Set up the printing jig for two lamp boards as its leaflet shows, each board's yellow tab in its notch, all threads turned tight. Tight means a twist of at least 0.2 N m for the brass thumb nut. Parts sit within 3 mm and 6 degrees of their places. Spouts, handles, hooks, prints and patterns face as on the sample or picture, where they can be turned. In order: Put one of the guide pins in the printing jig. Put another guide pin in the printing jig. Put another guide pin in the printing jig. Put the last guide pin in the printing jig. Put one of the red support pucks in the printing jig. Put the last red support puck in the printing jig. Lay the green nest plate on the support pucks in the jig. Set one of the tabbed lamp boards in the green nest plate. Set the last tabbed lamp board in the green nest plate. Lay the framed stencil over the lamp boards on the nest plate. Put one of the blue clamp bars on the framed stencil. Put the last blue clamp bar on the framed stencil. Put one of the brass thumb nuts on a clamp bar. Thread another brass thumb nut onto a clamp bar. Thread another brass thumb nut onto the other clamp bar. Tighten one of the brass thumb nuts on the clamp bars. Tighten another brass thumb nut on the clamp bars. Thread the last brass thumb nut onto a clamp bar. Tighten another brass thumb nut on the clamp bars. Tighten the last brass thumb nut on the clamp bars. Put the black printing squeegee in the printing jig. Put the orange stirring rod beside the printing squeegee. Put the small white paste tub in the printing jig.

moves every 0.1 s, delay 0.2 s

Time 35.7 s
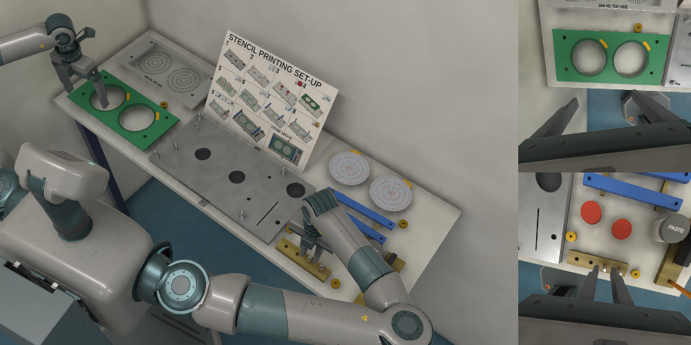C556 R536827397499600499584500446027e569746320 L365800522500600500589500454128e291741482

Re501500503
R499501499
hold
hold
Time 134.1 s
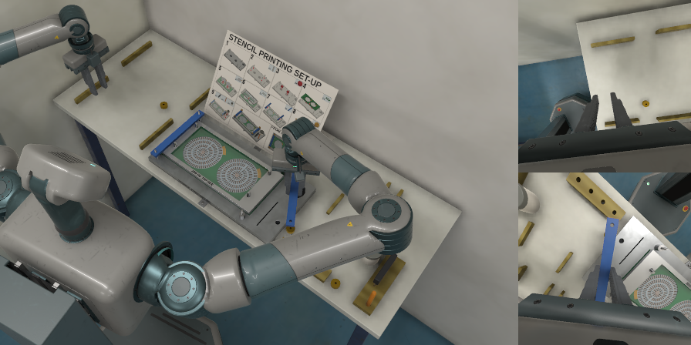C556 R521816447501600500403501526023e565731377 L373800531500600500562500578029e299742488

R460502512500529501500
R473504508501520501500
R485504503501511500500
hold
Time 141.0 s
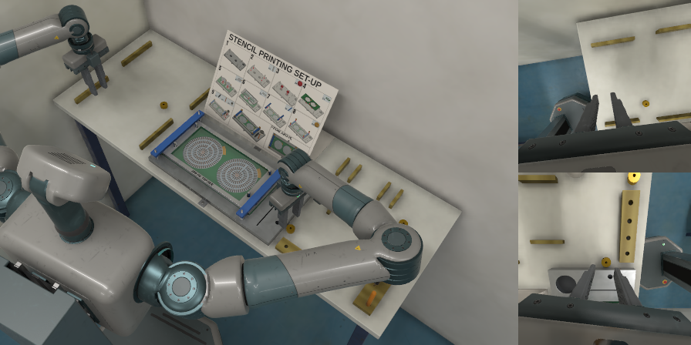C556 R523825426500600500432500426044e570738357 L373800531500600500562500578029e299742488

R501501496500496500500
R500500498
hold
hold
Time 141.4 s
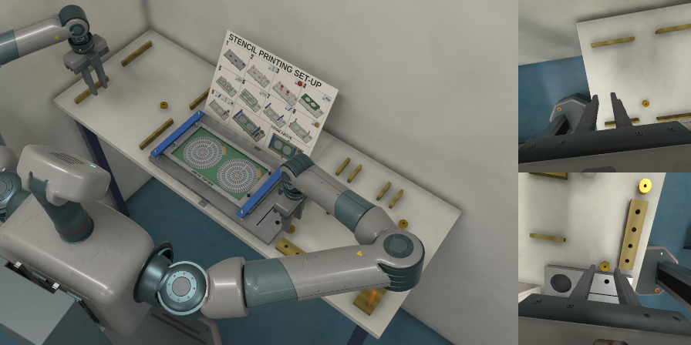C556 R524826425499600500438500421044e570739355 L373800531500600500562500578029e299742488

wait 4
R499503500e500497506 Le502494501
R499508499
R499517499
R499525498500500499500
R499523499
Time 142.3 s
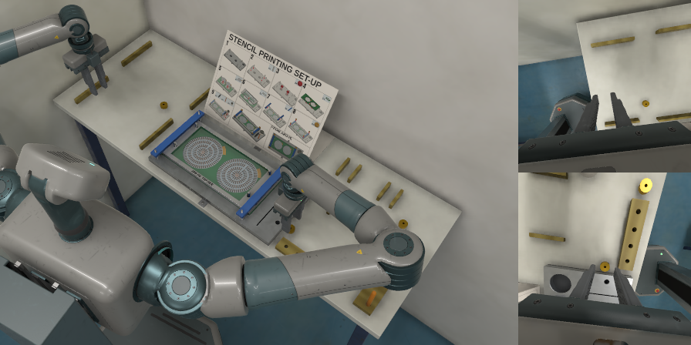C556 R524827425500600500438500421044e571739357 L373799531500600500562500578029e299741488

R499518499
R499510499
hold
hold
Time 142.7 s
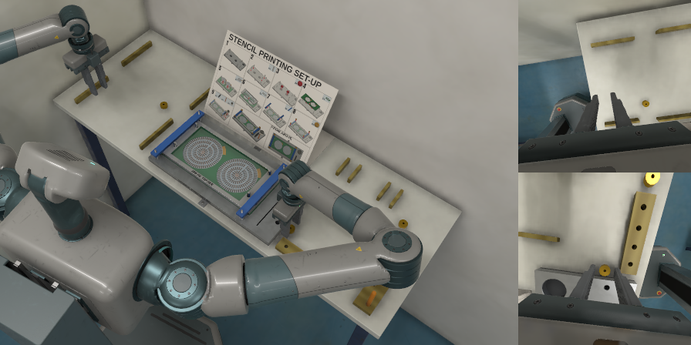C556 R524835425500600500438500421044e571742358 L373800531500600500562500578029e299741488

hold
R500499499500500500473
hold
hold
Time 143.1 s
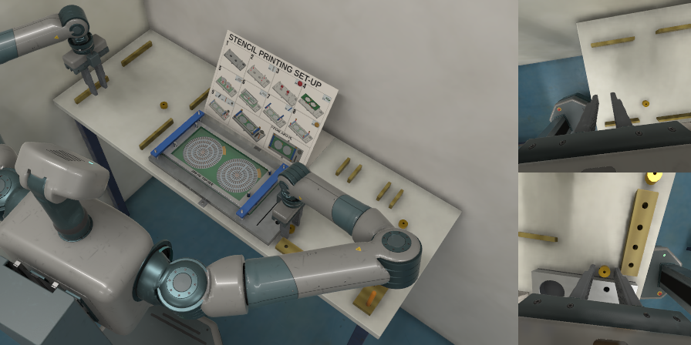C556 R524835425500600500438500421036e571742358 L373800531500600500562500578029e299741488

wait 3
R500494499
R499488500
R497476501
R493466503
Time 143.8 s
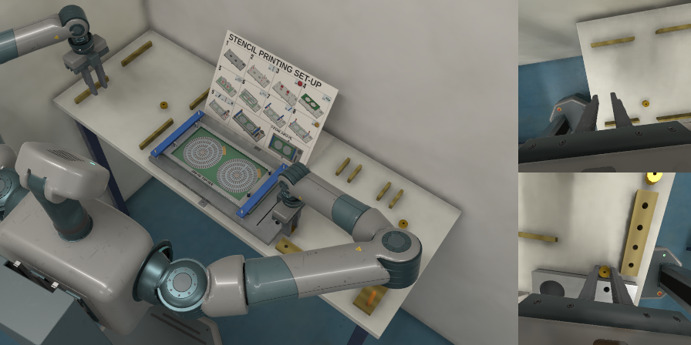C556 R524835425500600500438500421026e571742358 L373800531500600500562500578029e299741488

R483460509e495477516
R472460516
R457468525
R446478532
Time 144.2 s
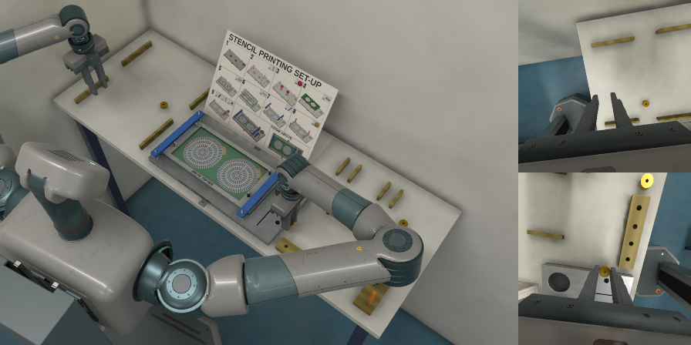C556 R519822427500600500438500421026e569735362 L373800531500600500562500578029e299741488

R439489536e475485574
R435495538e470488576
R434498538e466493575
R434499538e461496573
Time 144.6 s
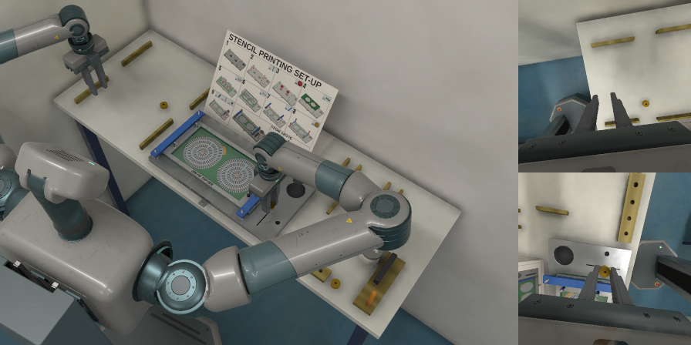C556 R503817437501600499438500421026e562730385 L373800531500600500562500578029e299741488

R434499538e456497570
R434500538e453498566
R434499538e451501561
R435499538e448502557
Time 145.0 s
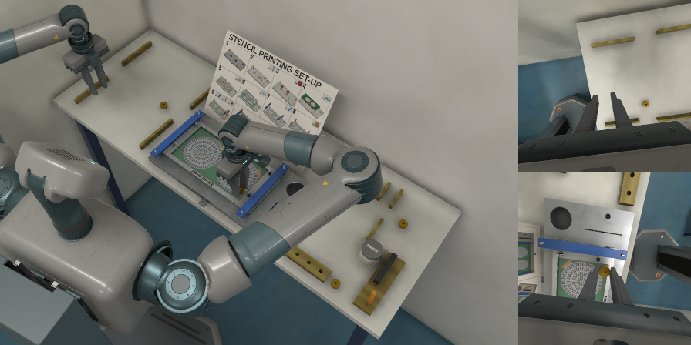C556 R478817452501600499438500421026e547728409 L372800531500600500562500578029e299741488

R435499538e445503553
R435499539e443504549
R435499538e441505545
R435499538e439506541
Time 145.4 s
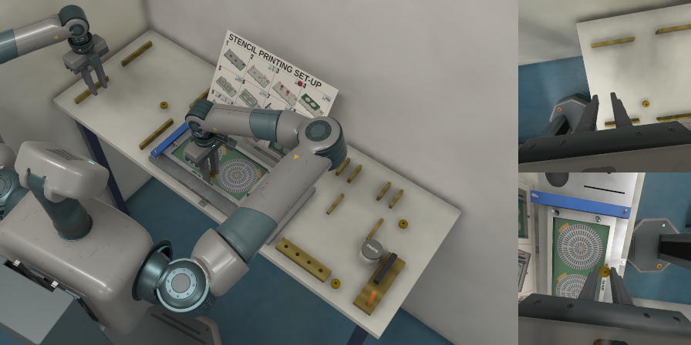C556 R459817463501600499438500421026e529728427 L372800531500600500562500578029e299741488

R435499538e438508537
R436499538e437509533
R441500534e439509528
R449502530
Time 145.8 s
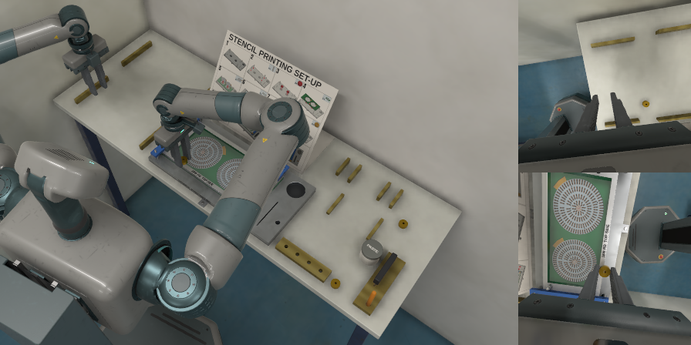C556 R434817478501600499438500421026e507730440 L372800531500600500562500578029e299741488

R462502522
R475502514501501501500
R488501507
R495500502
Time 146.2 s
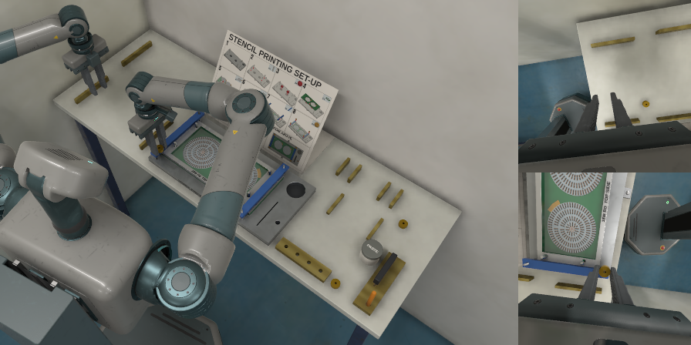C556 R420818487501600499438500421026e492733446 L372800531500600500562500578029e299741488

R499499500
hold
hold
R501499499
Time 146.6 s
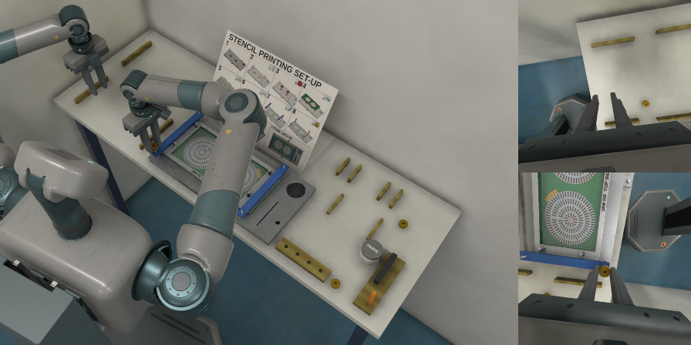C556 R418818488500600500438500422026e491733447 L372800531500600500562500578029e299741488

R502501499501500500500
R502502498
R502504498
R501505498
R500506499
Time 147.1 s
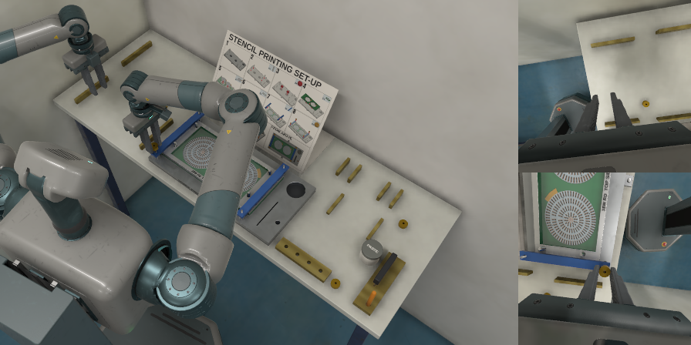C556 R418819488500600500438500422026e491733447 L372800531500600500562500578029e299741488

R500506499
R500506499
R501505499
hold
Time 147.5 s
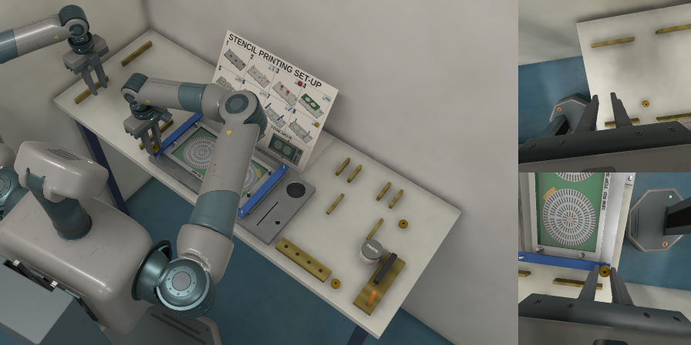C556 R418822488500600500438500422026e491735447 L372800531500600500562500578029e299741488

hold
hold
R500499499
hold
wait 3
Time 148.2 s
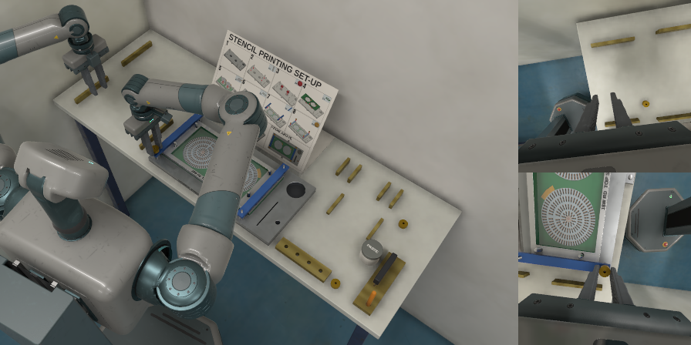C556 R418822488500600500438500422026e491735447 L372800531500600500562500578029e299741488

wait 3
R500499499500500500515 L505500500500496500515
R501499498 L511503502500491500500
R505499495 L522509505500481500500
R513498490500499500500 L532515508500472500500
R525494480 L542521511500463500500
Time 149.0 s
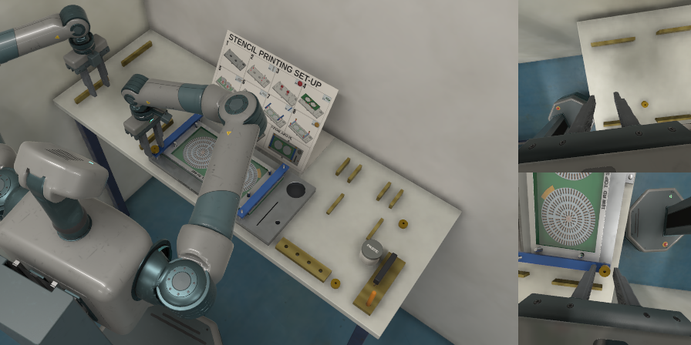C556 R419822487500600500438500422041e491735447 L375801532500600500554500584044e302741490

R537490471501498500500 L549525513501457500500
R548488461 L553528514501454500500
R556487455500498500500 L555529515501453500500e551510521
R560489451499498500500 L554530515501452500500e553510519
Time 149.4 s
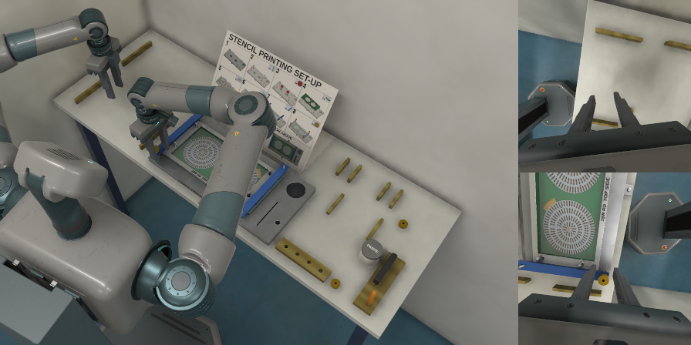C556 R429820480500600501439501421041e504732442 L390809536500600500512500599044e315743497

R562491449499498500500 L553529515501453500500e555510517
R562495449499497500500 L549529513501456500500
R563496449e560496453 L544525512501461499500
R562498449499497500500e558496449 L534519509501470499500
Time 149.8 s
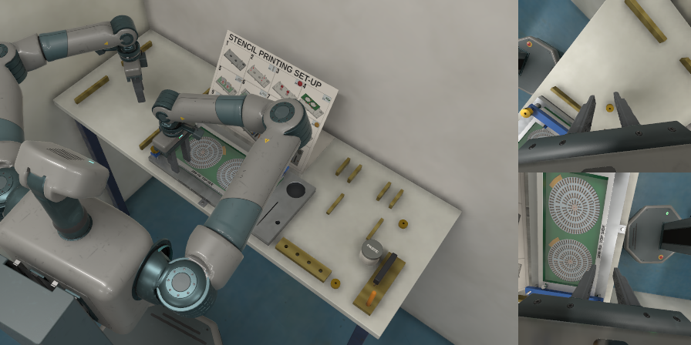C556 R449817464500600501441501419041e525728430 L408820542499600499459500591044e333747503

R562499448499498499503 L523513506501479499500
R562500448499498499500 L513507503501488500500
R563499449499498499500
R563499449499497500500e550505427
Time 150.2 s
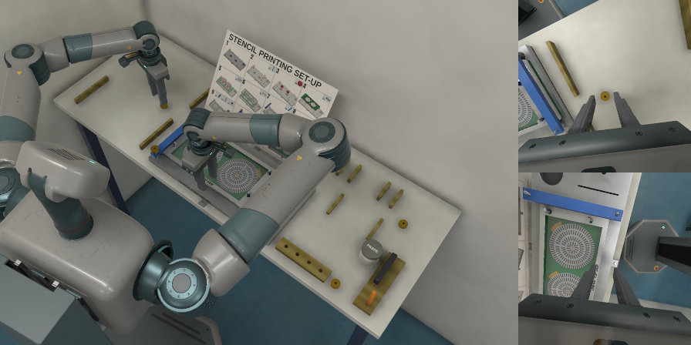C556 R468817450500600501443501418044e544727412 L417825545500600500435500576044e342749505

R563500449e545505422
R562500449499497500500e541507417
R562499450e535510413
R561499450500498499500e530513408
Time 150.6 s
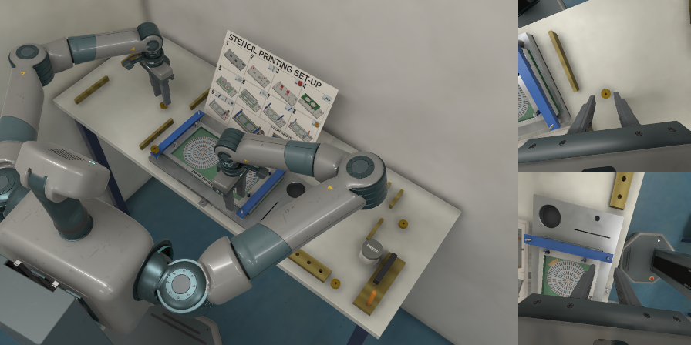C556 R489817433499600501446501416044e561728386 L418826545500600500433500574044e343750505

R561499450500498499500e523516405
R561499450500498499500e515518404
R562500449499497499500e508522403
R562502450e500523407 L499499499
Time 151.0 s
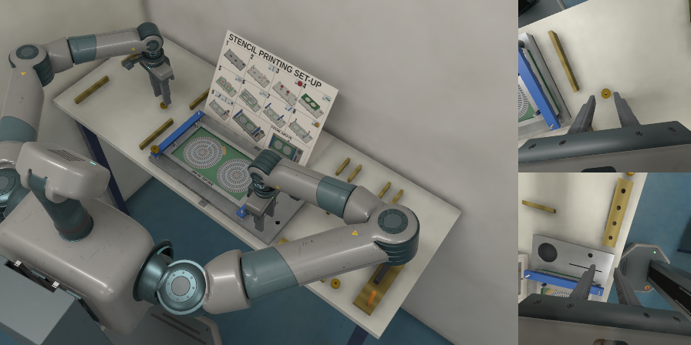C556 R510817417499600501448501415044e570733353 L418826545500600500433500574044e343750505

R562504450499498499500
R562509450499498499500
R561514451499497499500
R557518454
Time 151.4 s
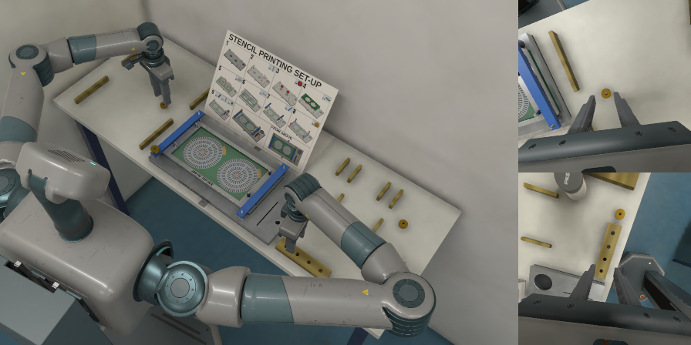C556 R531818401499600501450501413044e569742321 L418825545500600500433500574044e343750505

R550518460500498499500
R538515469
R526510479
R514505489
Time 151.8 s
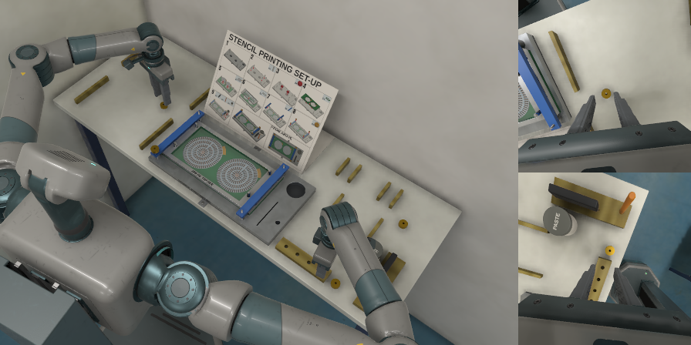C556 R551824385499600501453501412044e562751300 L418825545500600500433500574044e343750505

R506502495
R501500498499500499500
R500499499
hold
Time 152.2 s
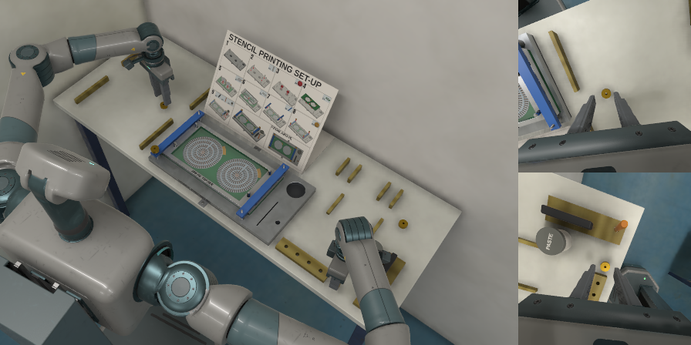C556 R554826382500600501453501412044e561752297 L418826545500600500433500574044e343750505

hold
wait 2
R498498500 L498499500
hold
hold
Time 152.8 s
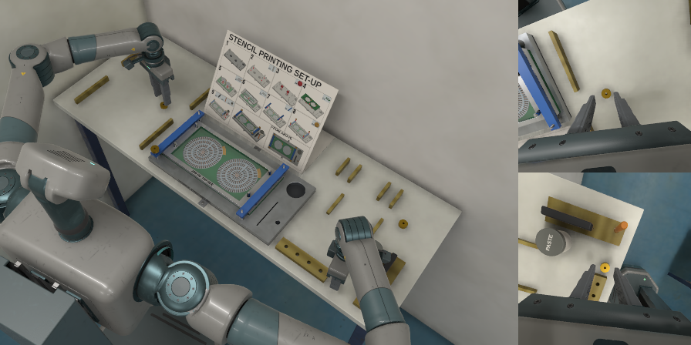C556 R555826382500600500453500412044e561752297 L418825545500600500433500575044e343750505

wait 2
L498503499
L498509500
L497518500
L497524501
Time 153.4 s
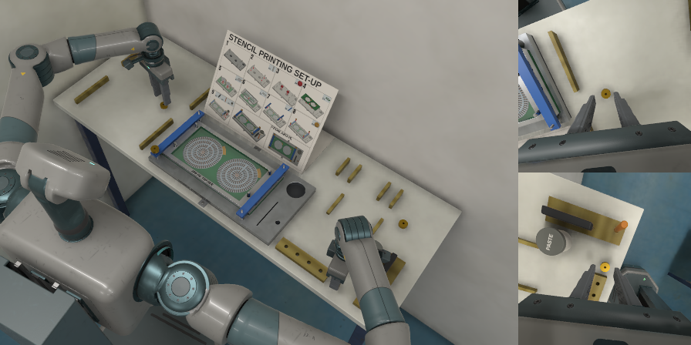C556 R554825382500600500453500412044e561752297 L418827545500600500433500574044e343750505

L498524501
L498518501
L498511500
L499504500501500499500
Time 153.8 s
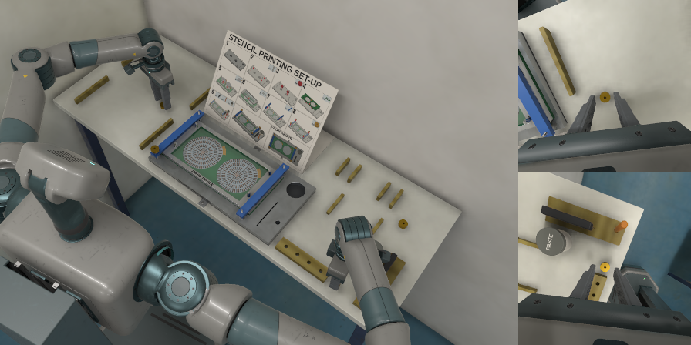C556 R554825382500600500453500412044e561752297 L417834545499600500433500574044e343754505

hold
hold
hold
L499499499500500500474
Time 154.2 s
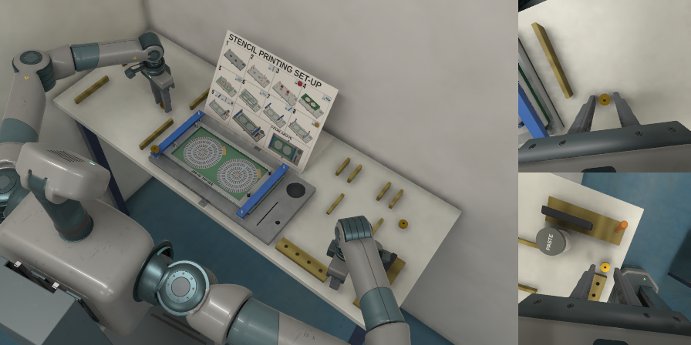C556 R554825382500600500453500412044e561752297 L417835545500600501433500574044e343755505

hold
hold
hold
hold
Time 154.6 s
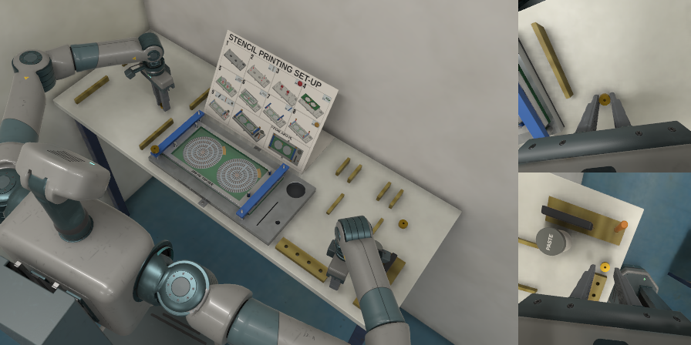C556 R554825382500600500453500412044e561752297 L417836545500600501433500574026e343755505

L499499500500500500492
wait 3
R499504500 L499495499500499500500
R498509499 L500490498500496500500
R498518499 L504480496500490499500
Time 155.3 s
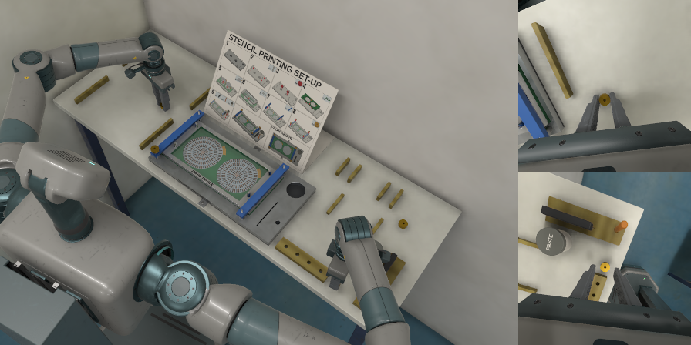C556 R554826382500600500453500412044e561752297 L417835546500600501433499574026e343755505

R497524499 L508472494500482499500
R497523499 L513465492500473500500
R498518499 L517463489500464500500
R498510499 L521465488500459500500
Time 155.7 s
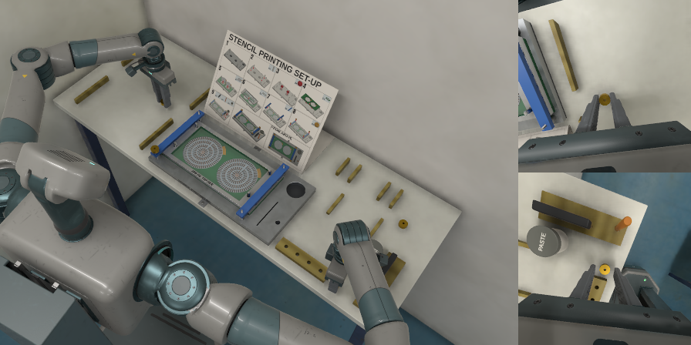C556 R554834382500600500453500412044e562752298 L420826544500600501418500557026e343751505

R499504500500500500474 L521469487500456500500
L522478487500455500500
R499499500 L522486486500454500500e521489501
L522494486499454500500e522493501
